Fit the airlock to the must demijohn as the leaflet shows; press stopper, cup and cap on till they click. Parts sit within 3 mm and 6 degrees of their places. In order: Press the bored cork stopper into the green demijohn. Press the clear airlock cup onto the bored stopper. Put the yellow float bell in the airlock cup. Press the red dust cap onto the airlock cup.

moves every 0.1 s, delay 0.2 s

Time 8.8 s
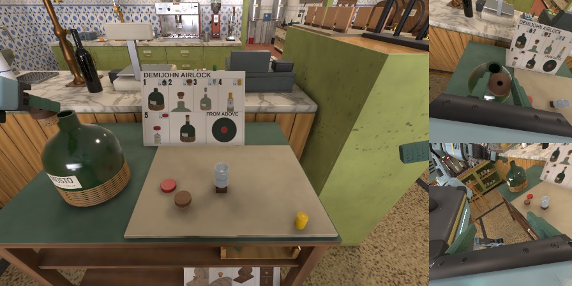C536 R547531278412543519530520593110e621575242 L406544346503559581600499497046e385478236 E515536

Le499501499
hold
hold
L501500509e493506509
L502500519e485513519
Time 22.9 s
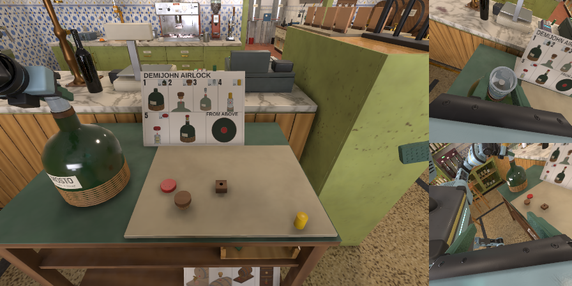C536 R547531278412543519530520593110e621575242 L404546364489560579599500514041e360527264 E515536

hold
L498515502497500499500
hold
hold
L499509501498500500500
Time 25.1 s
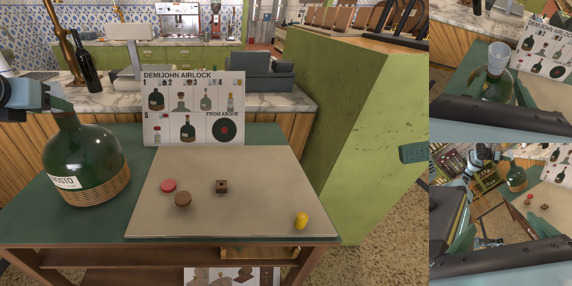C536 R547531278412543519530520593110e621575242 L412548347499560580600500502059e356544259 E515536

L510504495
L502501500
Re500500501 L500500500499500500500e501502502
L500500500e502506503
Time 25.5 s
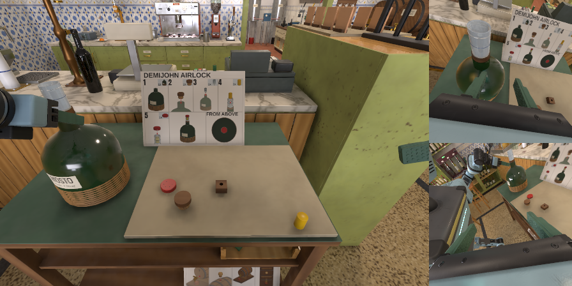C536 R547531278412543519530520593110e621575242 L418551343504560580600500496059e356545259 E515536

hold
hold
Le501507503
Le503514507
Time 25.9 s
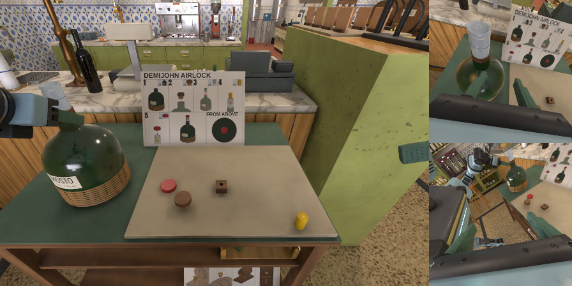C536 R547532278412543519530520593110e621575242 L418551343504560580600500496059e356547260 E515536

L503501500500501500492e503514507
L519509494500505500500e504511508
L539517488500510500500e508515515
L550522487501514500500e515527523
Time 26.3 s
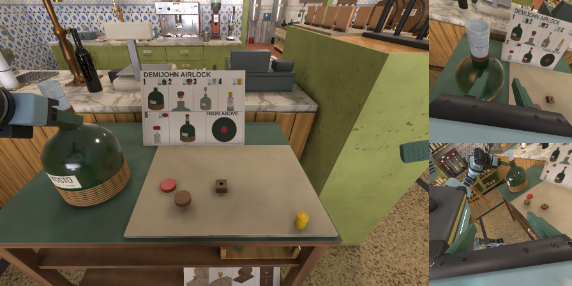C536 R547531278412543519530520593110e621575242 L419551343504560580600500495051e357550262 E515536

L552523490501515500500
L552524492500515500500
L552522492500515500500
L552522493500515500500
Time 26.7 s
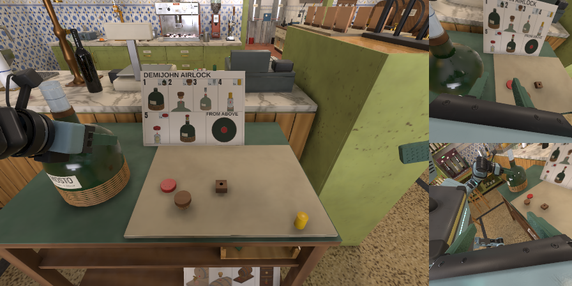C536 R547531278412543519530520593110e621575242 L440560338520560577597500475051e363561271 E515536

L552521493500516499500
L552521493500516499500
L552521493501516499500e531527516
L553519493501517499500e533526515
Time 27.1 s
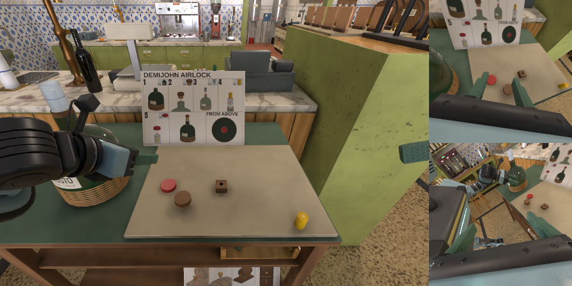C536 R547531278412543519530520593110e621575242 L462570335537560571589500454051e375574281 E515536

L553518493500516500500
L553517492500516500500
L553516491500516500500
L553515491501516499500
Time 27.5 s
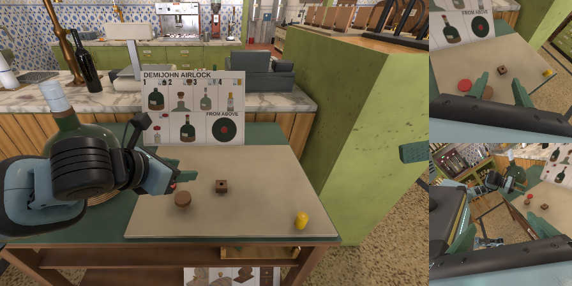C536 R547531278412543519530520593110e621575242 L485578332553560560575500434051e389584289 E515536

L553514490501515499500e536514510
L552513489500515500500e538513509
L552512489500515500500
L553512488500514499500
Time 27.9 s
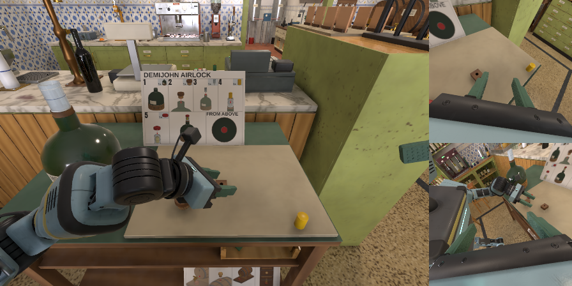C536 R547531278412543519530520593110e621575242 L508585328566559546558500418051e404590294 E515536

L553511488500513499500
L552511488500512500500e535494511
L551512488500512500500e531486514
L548515490500511499500e528484513
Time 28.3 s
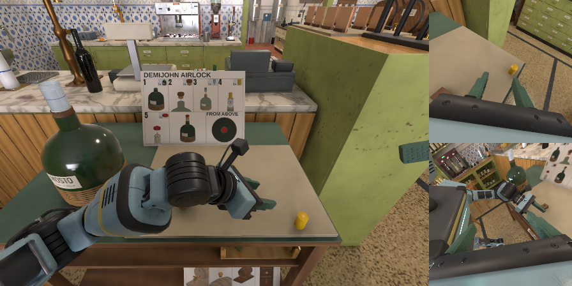C536 R547531278412543519530520593110e621575242 L531590323574559532540500408051e421593298 E515536

L543517492500509499500e525482512
L532516495500506500500e518482511
L520514498500504500500e510486508
L508509500e503493504
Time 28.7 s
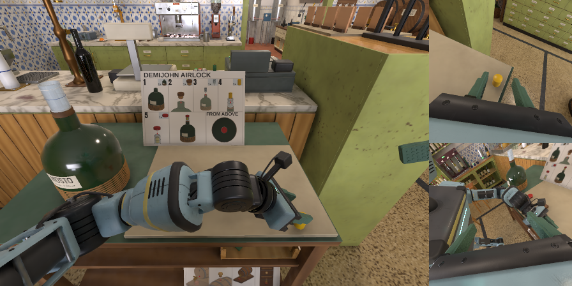C536 R547531278412543519530520593110e621575242 L552597318578559520525500403051e435585305 E515536

hold
L499500501
hold
L500501501
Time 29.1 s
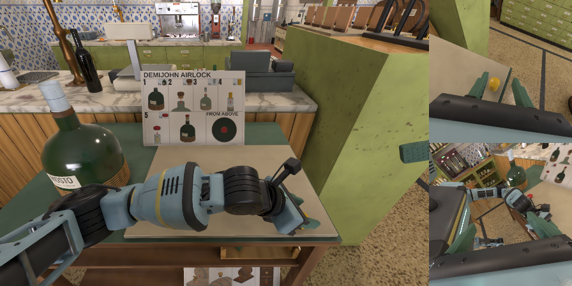C536 R547531278412543519530520593110e621575242 L555599318579559519523500403051e436583306 E515536

L501506504e499495502
L502512507e498491504
L503514508e500492504
L504514505e502496502
L503508502
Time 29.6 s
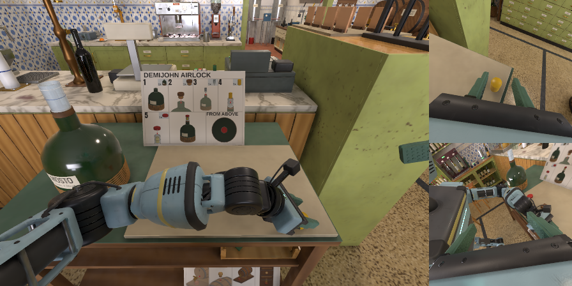C536 R547531278412543519530520593110e621575242 L555602320579559519523500403051e436581306 E515536

hold
hold
L500500500501500500460
L500500500501500500460
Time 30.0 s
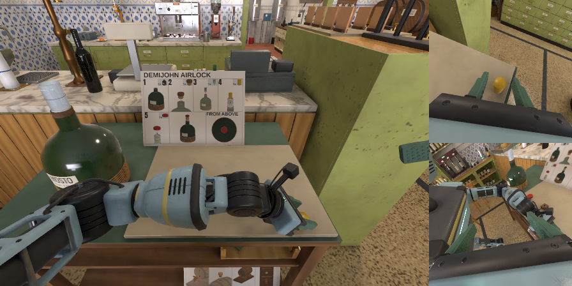C536 R547531278412543519530520593110e621575242 L556606321579559519523500403051e437580307 E515536

L500500500500500500460
L500500500500500500466
hold
hold
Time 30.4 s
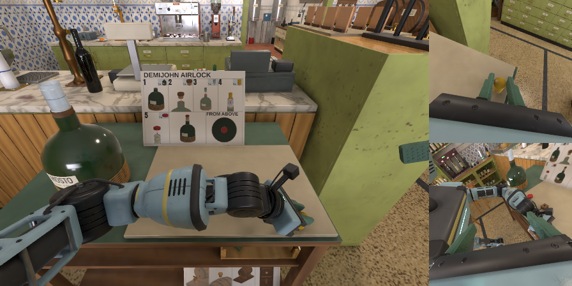C536 R547531278412543519530520593110e621575242 L556606321579559519523500403025e437580307 E515536

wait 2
L496491501500499500500
L490481503500497500500
L479471507500494500500
L469466510499492500500
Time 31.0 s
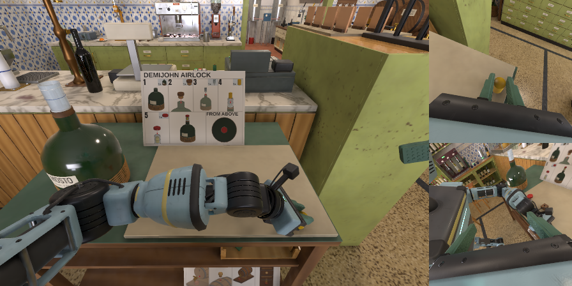C536 R547531278412543519530520593110e621575242 L556604321579558520524500403025e436580307 E515536

L462464512499490500500
L458465513500489500500
L457467513500488500500
L456468513500487500500
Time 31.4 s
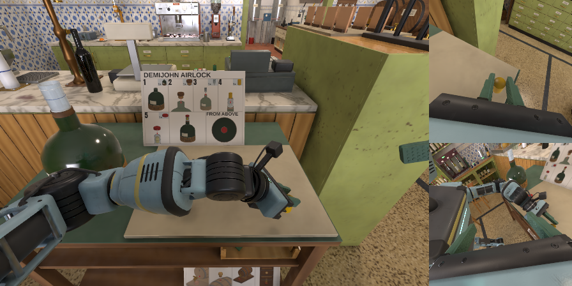C536 R547531278412543519530520593110e621575242 L541589326576558530537500407025e423572309 E515536

L455469514500486500500
L453470515500485501500
L453470515500485501500
L453471514500485500500
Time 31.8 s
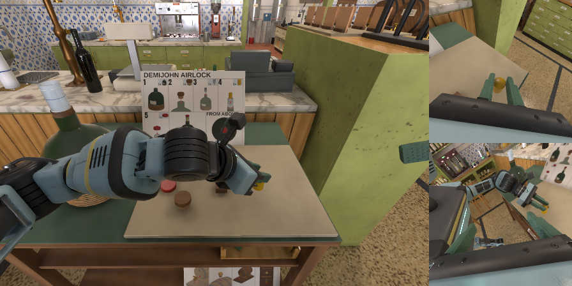C536 R547531278412543519530520593110e621575242 L524577331570558542552500415025e413567309 E515536

L452471514499485500500
L451471515500484500500
L451472514500484500500
L451473514500484500500
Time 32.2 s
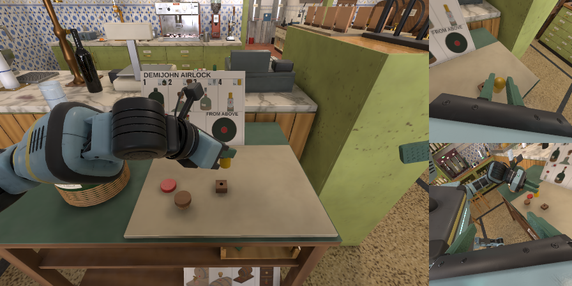C536 R547531278412543519530520593110e621575242 L504564337558558556570500428025e400559306 E515536

L451474514500483501500
L451474514500483501500
L450474514500484500500
L449475514499484500500
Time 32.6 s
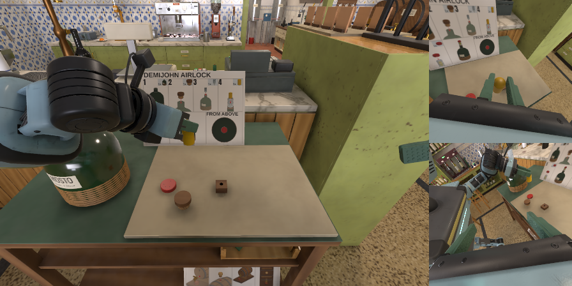C536 R547531278412543519530520593110e621575242 L482552343543558569585500447025e389552300 E515536

L449475514500484500500
L449475514500485500500
L448476513500485500500
L448477513500485500500
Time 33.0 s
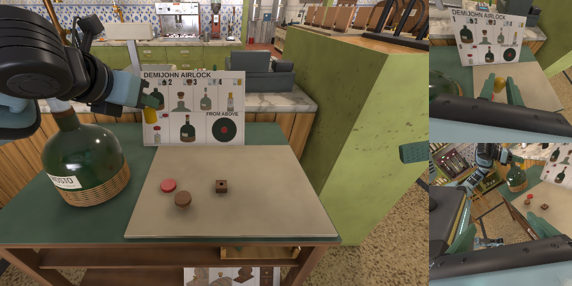C536 R547531278412543519530520593110e621575242 L461541348526558577595500468025e381546294 E515536

L449478513500486501500
L448479513500487501500
L447480513500487500500
L447482513500488500500
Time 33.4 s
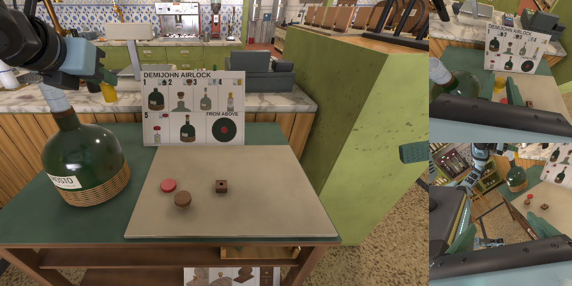C536 R547531278412543519530520593110e621575242 L436530355507559581600500492025e373542287 E515536

L449485512501489500500
L453490511501491500500
L463498509500493501500
L475503506500496501500
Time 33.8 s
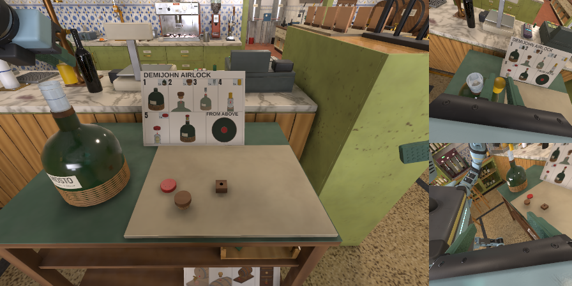C536 R547531278412543519530520593110e621575242 L416523359495559581600500507025e370541283 E515536

L488503503500498500500
hold
hold
hold
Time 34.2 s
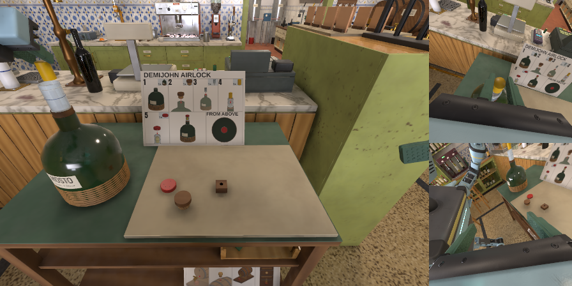C536 R547531278412543519530520593110e621575242 L404523362489559580599500514025e367541280 E515536

L500500500
L499501500
L497504498500499500500
L496508497
L496512498500499500500
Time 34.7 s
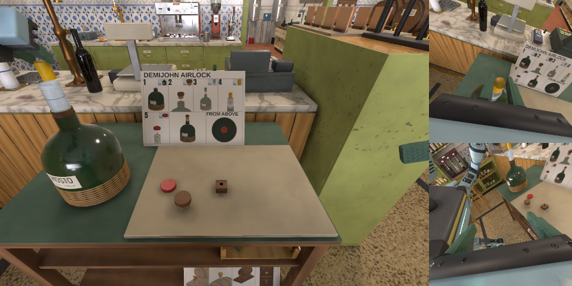C536 R547531278412543519530520593110e621575242 L404524362489559580599500514025e367542279 E515536

L498514500
L500512500
L501510500
L500508500
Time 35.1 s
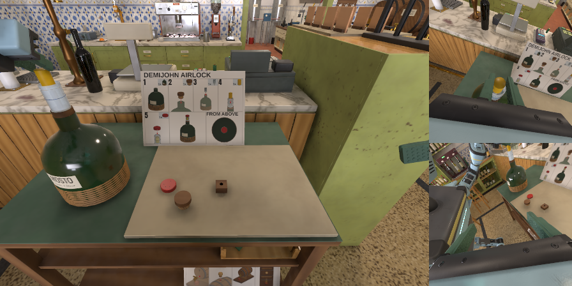C536 R547531278412543519530520593110e621575242 L403528361488558580599500515025e365543276 E515536

L500508500500500500517
L500505500
hold
hold
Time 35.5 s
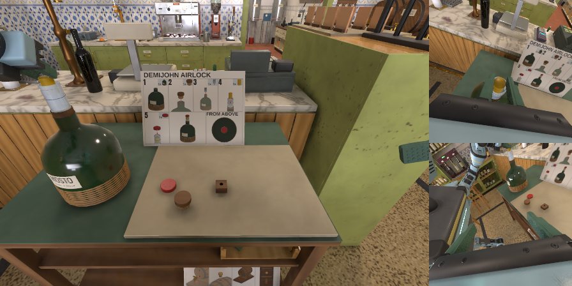C536 R547531278412543519530520593110e621575242 L403532361487559580599500516029e364543274 E515536

hold
hold
L504496494500502500500
L510492486500504500532
L521497478500506500500
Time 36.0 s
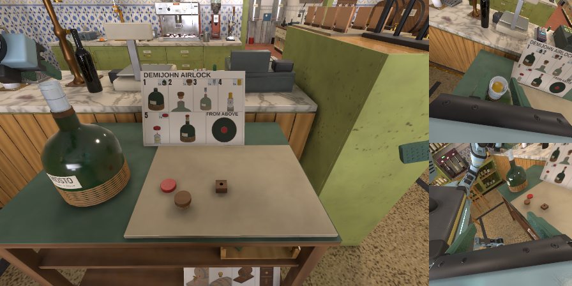C536 R547531278412543519530520593110e621575242 L403532361488559580599500515042e363543274 E515536

L531506473500508500500
L537516473499511500500
L540524477499513500500e495500492
L541531482499514500500e496501493
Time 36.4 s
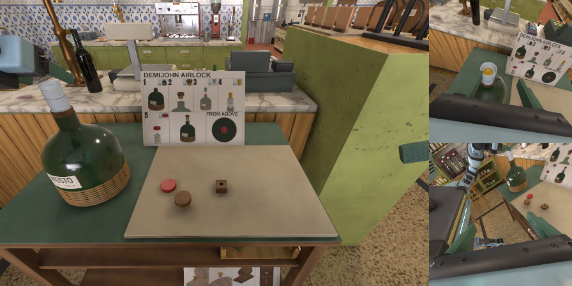C536 R547531278412543519530520593110e621575242 L415533350498558581600500502074e362543272 E515536

L540534487499515500500e498503496
L539537492499516500500e499504498
L537538497499516500500e500506500
L535540500499516500500
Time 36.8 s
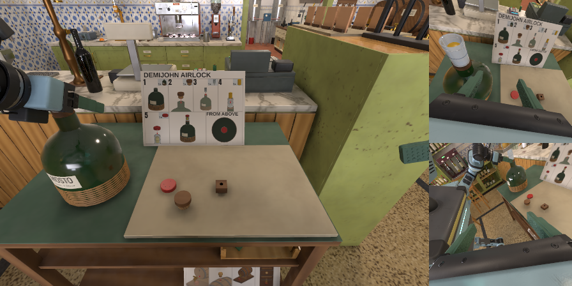C536 R547531278412543519530520593110e621575242 L431545344513559580599501484074e361544270 E515536

L534543503499517500500
L531544505499517500500
L528545507500516500500
L525546507500515500500
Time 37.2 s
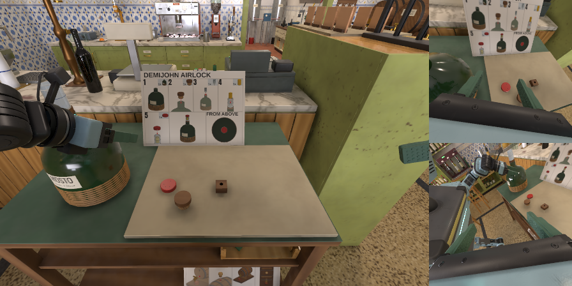C536 R547531278412543519530520593110e621575242 L446563345531561573592501460074e362547271 E515536

L523546507499515500500
L520547507499514500500
L517549507500513500500
L513547505500512500500
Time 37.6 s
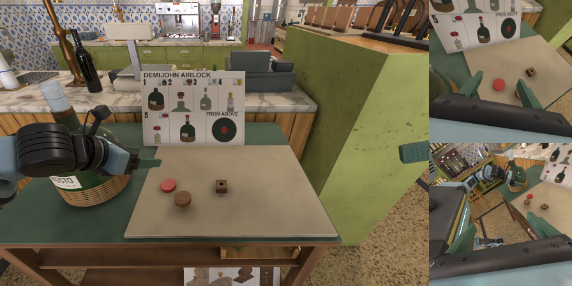C536 R547531278412543519530520593110e621575242 L457586348548562562579500439074e365555275 E515536

L510543504500510500500
L506533503500507500500
L503523501500504500500
L501511500
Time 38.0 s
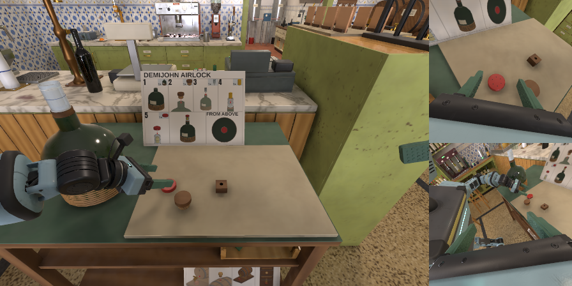C536 R547531278412543519530520593110e621575242 L462603350556562555570500428074e367560277 E515536

hold
hold
L503506506
L505513511
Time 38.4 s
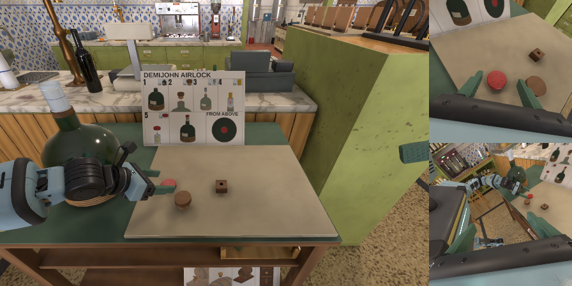C536 R547531278412543519530520593110e621575242 L462607350558562554568500427074e368563278 E515536

L505516510
L505513507
L503508503
L501503501
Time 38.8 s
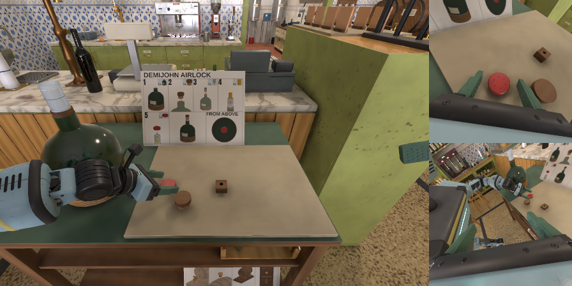C536 R547531278412543519530520593110e621575242 L464612354558562554568500427074e370565280 E515536

hold
L500499500500500500460
L500499500500500500460
L500500500500500500460
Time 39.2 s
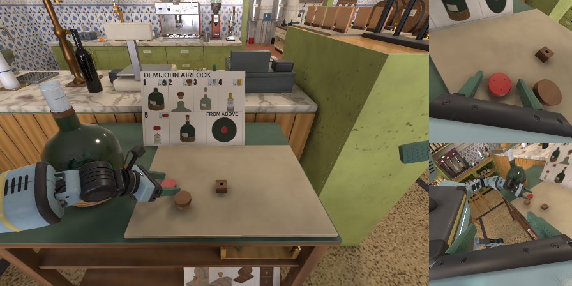C536 R547531278412543519530520593110e621575242 L465613354558562554568500427069e372567281 E515536

L500500500500500500460
L500500500500500500490
L500500500500500500490
L500500500500500500490
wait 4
L499490500500499500500
L497478501499497500500
